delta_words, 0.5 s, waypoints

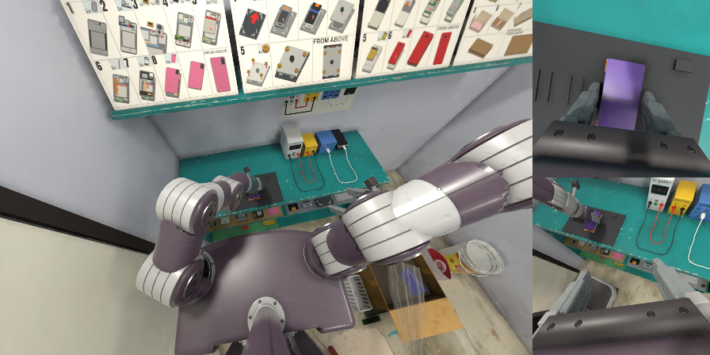R 278 602 268, -43 73 53, 76 -3 65, 94. L -79 891 472, -9 91 41, 98 0 21, 66. Base. Camera 928, 0 85 52, 100 0 0

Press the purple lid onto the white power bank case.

R near 1 tipaway 0 L left 1 up 12 near 1 tipaway 0 B500500500
